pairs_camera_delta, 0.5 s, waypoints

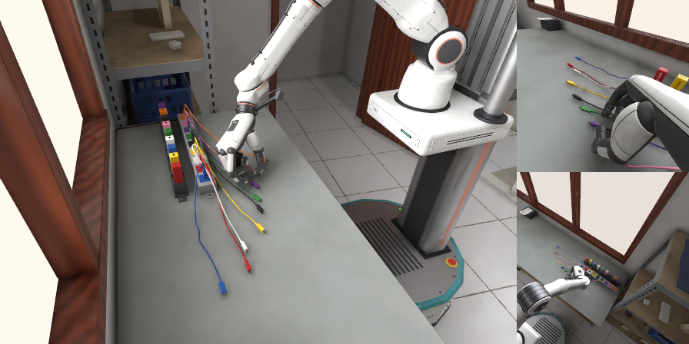R -17 24 1012, 33 91 26, -71 42 -56, 8, tips 24 46 154, 25 88 157, 9 62 105, -14 57 94, -30 55 84. Base. Camera 651, 0 -80 -61

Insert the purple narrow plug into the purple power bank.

position x=+8 y=+18 z=+4 rotation rx=+0.1 ry=+0.4 rz=+0.7 grip=-1 thumb thumb_x=+0 thumb_y=+0 thumb_z=+0 index index_x=+0 index_y=+0 index_z=+0 middle middle_x=+0 middle_y=+0 middle_z=-1 ring ring_x=+0 ring_y=+0 ring_z=-1 little little_x=+0 little_y=+0 little_z=+0 | base forward=+0 left=+0 turn_left=+0.0
